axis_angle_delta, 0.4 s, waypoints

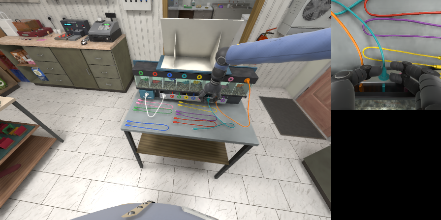R 853 -219 73, 11 0 -99, 6 100 0, 16, tips 0 -20 158, 15 19 160, -15 19 160. Base. Camera 138 5 706, 68 9 -73, 13 -99 0

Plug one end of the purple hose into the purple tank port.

position: -3.1 6.0 0.5; rotation: 0.21 0.08 -0.97 10.8; gripper: 1.4; thumb: 0.0 0.0 0.0; index: 0.0 0.0 0.0; middle: 0.0 -0.1 0.0
base: 0.0 0.0 0.0
